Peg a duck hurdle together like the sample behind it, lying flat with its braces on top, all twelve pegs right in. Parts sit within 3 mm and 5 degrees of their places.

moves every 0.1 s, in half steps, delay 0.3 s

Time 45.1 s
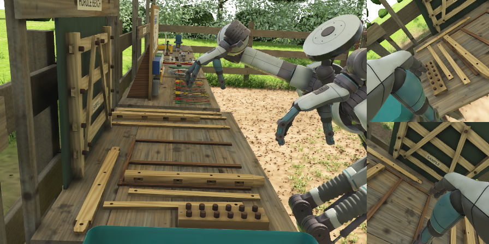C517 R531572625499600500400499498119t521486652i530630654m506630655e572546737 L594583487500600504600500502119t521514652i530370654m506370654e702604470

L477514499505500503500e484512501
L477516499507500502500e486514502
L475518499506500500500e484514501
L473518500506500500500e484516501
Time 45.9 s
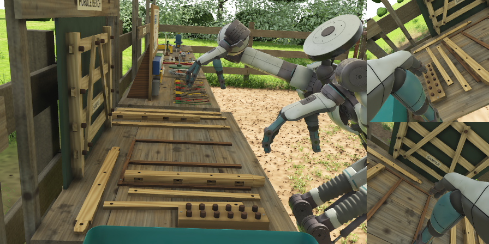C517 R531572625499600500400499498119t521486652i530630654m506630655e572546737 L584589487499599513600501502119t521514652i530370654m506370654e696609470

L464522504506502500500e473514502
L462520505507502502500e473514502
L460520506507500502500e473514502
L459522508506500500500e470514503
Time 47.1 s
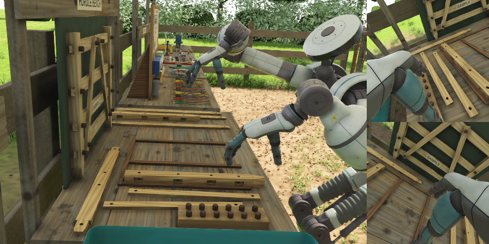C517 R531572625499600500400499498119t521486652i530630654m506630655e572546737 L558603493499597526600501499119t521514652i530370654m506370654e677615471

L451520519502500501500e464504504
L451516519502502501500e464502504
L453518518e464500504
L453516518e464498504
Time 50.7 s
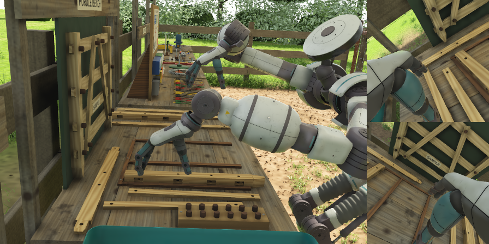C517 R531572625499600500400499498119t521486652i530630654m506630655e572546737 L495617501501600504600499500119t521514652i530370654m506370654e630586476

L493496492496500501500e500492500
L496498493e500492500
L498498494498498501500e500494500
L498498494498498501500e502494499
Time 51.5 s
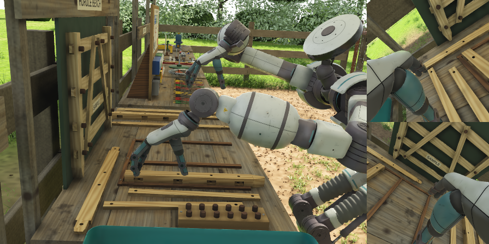C517 R531572625499600500400499498119t521486652i530630654m506630655e572546737 L492616497500600500600500502119t521514652i530370654m506370654e629582476

R491512519500490500500t500503501i500497501m500497500 L500498500499500498500t500497501i500503501m500503500
R481528541500478500500t500506501i500494501m500493500 Lt500494501i500506501m500507500
R473540562500468500500t500509501i500491501m500490500 Lt500491501i500509501m500510500
R469546572498464501500t500510501i500490500m500489500 Lt500490500i500510500m500511500
R468548574498462499500t500511500i500490500m500489500e541560588 L501500502t500490500i500510500m500511500
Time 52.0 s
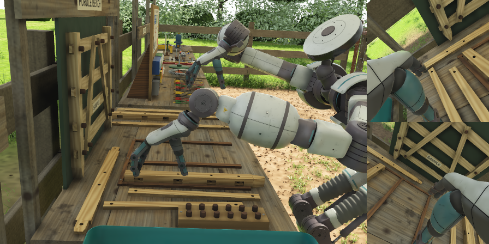C517 R530574627499600500400499493119t521488652i530628654m506629654e574549743 L492616497500600500600500502119t521512652i530372654m506371654e629582477

R468550574499460498500t500511500i500490500m500489500e545552583 Lt500489500i500510500m500511500
R467548572500460500500t500510500i500490500m500489500 Lt500489500i500510500m500511500
R465548573498462501500t500510500i500489500m500489500 Lt500488500i500511500m500511500
R466550575498462499500t500511500i500489500m500489500 Lt500489500i500511500m500511500
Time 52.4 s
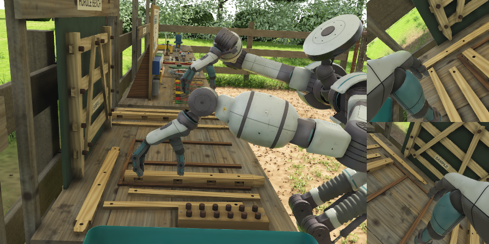C517 R524582640499600500405499470097t522499654i530616655m506617654e579559756 L492616497501600500600499502097t522501653i530384655m506383654e629582477

R466550575500462500500t500510500i500489500m500489500 Lt500489500i500511500m500511500
R467550572500462500500t500509500i500496500m500495500 Lt500491500i500505500m500505500
R467548572500462500500t500502500i500496500m500496500 Lt500498500i500505500m500505500
R467548572500460500500t500502500e524534526 Lt500498500i500503500m500503500
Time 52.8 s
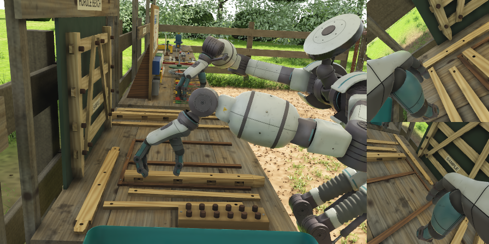C517 R516594658500600500420500441067t522514653i530601655m506601655e591572772 L492616497501600500600499502067t522486653i530399655m506399654e629581477

R467550572500460500500t500500499m500499500e521528521 Lt499500500i500502500m500501500
R465548573500462500500t500508499i500494499m500497499 Lt500491499i500506499m500503499
R465546573500462500500t500502500i500499500m500499500 Lt500498500i500501500m500501500
R467550572500460500500 Lt500496500i500503500m500502500
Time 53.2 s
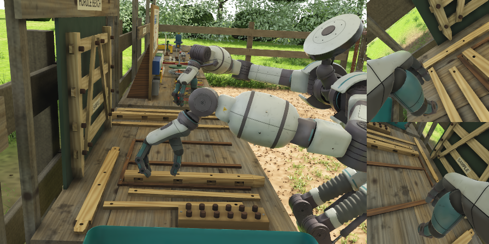C517 R509604673499600500440500420057t522519654i530596655m506596655e596580778 L492616497501600500600499502055t522480653i530405655m506405654e629582477

R467548572500460500500 Lt500502500i500498500m500500501
R467548572502462499500i500501500e488518487
R465548573502462499500e482512482 Lt500502500m500499500
R467552570502462499500
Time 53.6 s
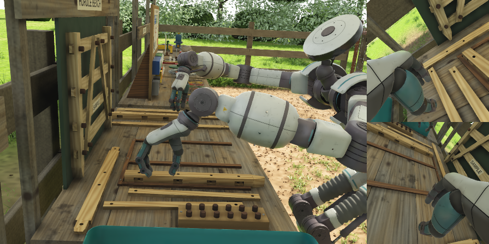C517 R502615689499600499466499406052t522522653i530594655m506595654e597587778 L492616497500600500600500502049t521476653i530408655m506407654e629582477

R468556568502464499500
R478558546502474501500
R488556524502486501500
R497534509
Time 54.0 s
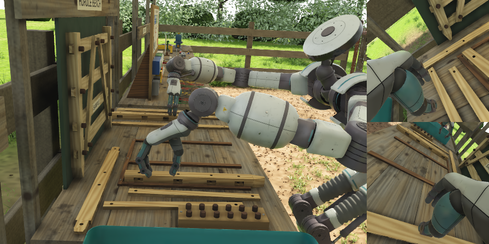C517 R495626704500600499493499400053t521521653i530595655m506595654e593591774 L492616497501600500600499502051t521478653i530406654m506406655e629582477

R501512502
R502500499502500499500
hold
hold
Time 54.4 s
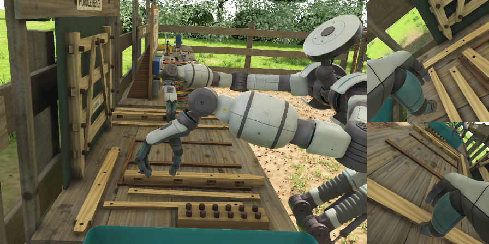C517 R493635710499600499503499400053t521521653i530595655m506595654e592594772 L492616497501600500600499502052t521478653i530406654m506406654e629582477

R498514499
R497528497
R499532498e499508498
R500528500e502504501
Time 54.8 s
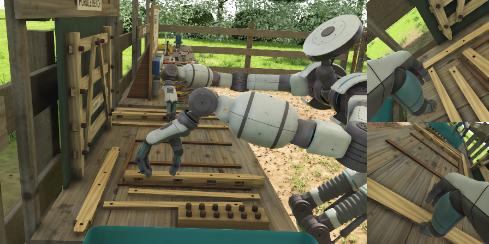C517 R493635710500600500503500400053t521521653i530595655m506595654e591594772 L492616497501600500600499502052t521478653i530406654m506406654e629582477

R501524502498500501500
R501524502
R498514501
R500506500
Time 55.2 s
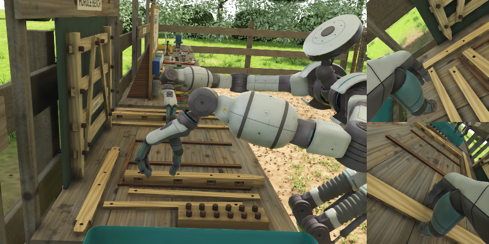C517 R492641709500600500503500400053t521521653i530595655m506595654e592596772 L492616497501600500600499502052t521478653i530406654m506406654e629582477

R500506500
Rt499502500i500498500m500498500
Rt500505500i500494500m500495500
Rt500509500i500491500m500492500
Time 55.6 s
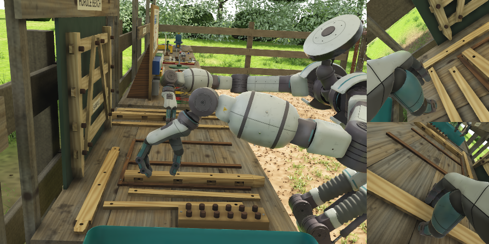C517 R492643709500600500503500400053t522521653i530595655m506595654e592597772 L492616497500600500600500502052t521478653i530406654m506406654e629582477

Rt500511500i500494500m500495500
Rt500505500i500494500m500495500
Rt500500499i500499500m500499500
Rt501512498i500491498m500496499
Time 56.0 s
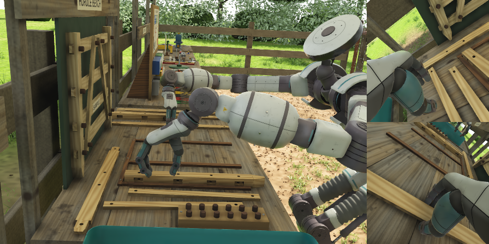C517 R492643709500600500503500400043t522525654i530588655m506588655e592597772 L492616497500600500600500502052t521478653i530406654m506406654e629582477

Rt502525494i500484496m500493498
Rt503535490i500479494m500490496
hold
Rt503532491m500490497
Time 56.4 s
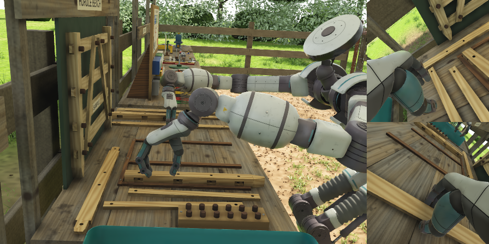C517 R492643709500600500503500400039t522526653i530585654m506586654e592597772 L492616497500600500600500502052t521478653i530406654m506406654e629582477

Rt502530492
Rt502529492i499482495m500491497
R499502498t502526494i499484496m500492498
R499478498t502524494
R501450496498500501500t502523495i500485497m501493498
R506428486498508501500t502522495i500485496e505472511
R516430470500518500500i500486497e514472519
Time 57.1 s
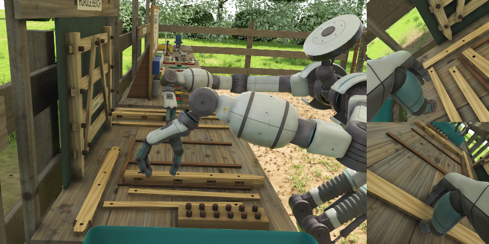C517 R492642709500600500503500400038t522527653i529586655m505586654e592597772 L492616497501600500600499502052t521478653i530406654m506406654e629582477

R526454453500526500500t502521496i500487497m500493498e522482525
R533484442500534500500t502520496e529498529
R534500438498538501500e529500529
R533502436498538501500t502519496i500488497m500494498e526496526
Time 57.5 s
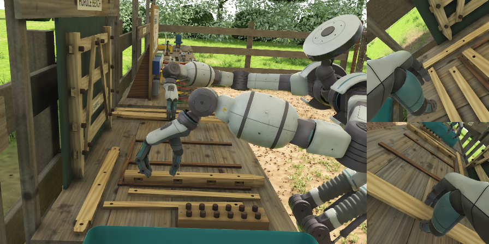C517 R495629703500600499492499400038t521527653i530586655m506586655e594592775 L492616497500600500600500502052t521478653i530406654m506406654e629582477

R535502435498536501500t501519496e523494522
R535500435498536501500
R534500438498538501500t501518496
R534500438498538501500
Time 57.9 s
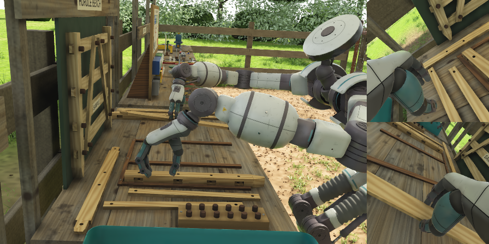C517 R502630690499600500465499407039t522527653i530586655m506586655e599591780 L492616497501600500600499502052t521478653i530406654m506406654e629582477

R534500438500536500500
R535500435500536500500
R535500435500538500500e486490489
R533500436498538501500t502519496e480490483
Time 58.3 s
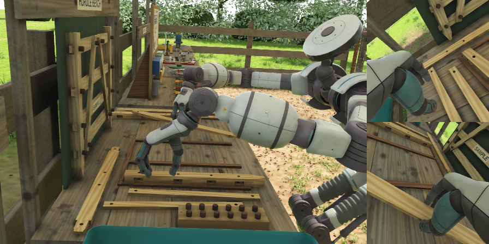C517 R509630677499600499440499420039t521527653i530586655m506587655e600590781 L492616497501600500600499502052t521478653i530406654m506406654e629582477

R533500436500536500500
R534502438500536500500
R533500436500538500500
R533500436500538500500
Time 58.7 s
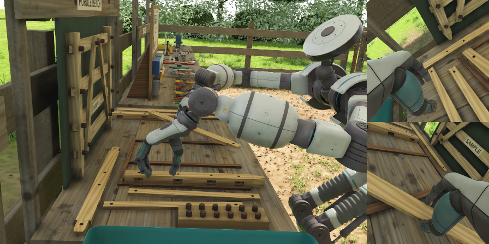C517 R517630663499600499421499439039t522527653i530586655m506587655e596588778 L492616497501600500600499502052t521478653i530406654m506406654e629582477

R533500436500538500500e453500447
R533500436500538500500e448496438
R535500435502536499500
R533502436502536499500
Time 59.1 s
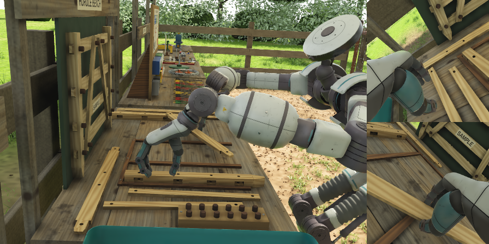C517 R524631649499600499407499464039t522527653i530586655m506587655e588589768 L492616497501600500600499502052t521478653i530406654m506406654e629582477

R530510441502534499500
R526522448502530499500
R518536468500518500500e477514457
R507540488e495518483
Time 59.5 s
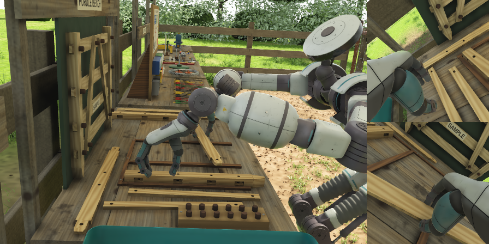C517 R530632636499600500401499490039t522527653i530586655m506586654e577591753 L492616497501600500600499502052t521478653i530406654m506406654e629582477

R502528501e503516497
Re502506499
hold
R499498498502500499500
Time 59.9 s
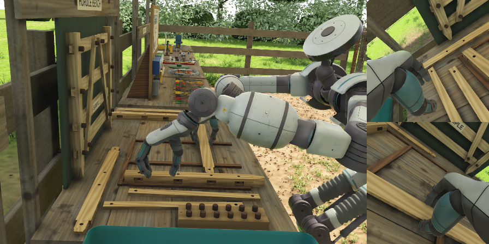C517 R533639632499600500400499498039t522527653i530586655m506586654e574594748 L492616497501600500600499502052t521478653i530406654m506406654e629582477

hold
R500498500
hold
R500502492499500502500
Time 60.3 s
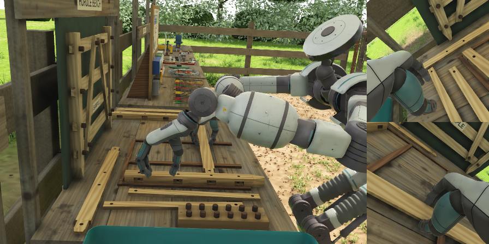C517 R533639632499600500400499498039t522527653i530586655m506586654e574594748 L492616497501600500600499502052t521478653i530406654m506406654e629582477

R501506483497500505500
R502506479
R501502481
R501500481
R501500481
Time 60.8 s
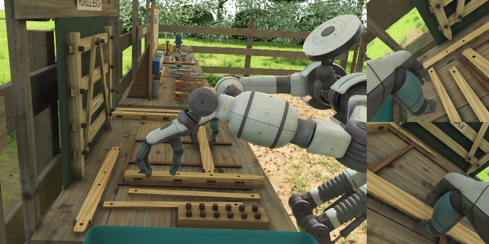C517 R533640629497600499400497498039t522527653i530586655m506586654e573596745 L492616497501600500600499502052t521478653i530406654m506406654e629582477

R500500487
R501500496501500502500
hold
hold
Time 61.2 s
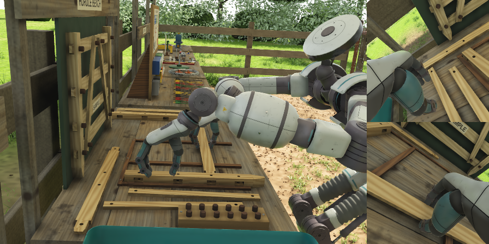C517 R533640626497600499400497498039t522527653i530586655m506586654e571596742 L492616497501600500600499502052t521478653i530406654m506406654e629582477

R500500485e493498483
R499500469e486494473
R501500460
R501500462t502520496i499487497m500493498
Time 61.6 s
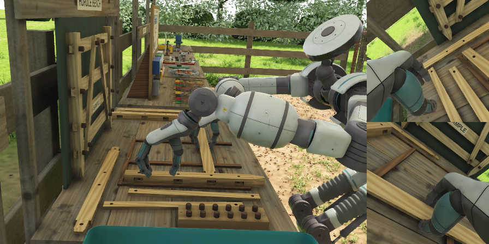C517 R533640625496600499400496498039t522527653i530586655m506587654e571596741 L492616497501600500600499502052t521478653i530406654m506406654e629582477

R501500466
R501500475
hold
R501500496
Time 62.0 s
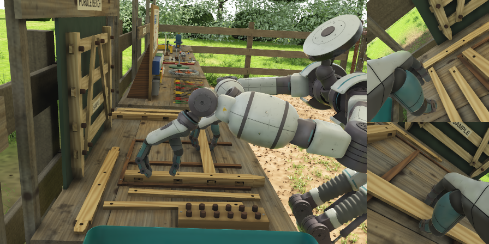C517 R533640617497600500400497498038t522527653i530586655m506587655e567596733 L492616497501600500600499502052t521478653i530406654m506406654e629582477

hold
hold
hold
R499500498
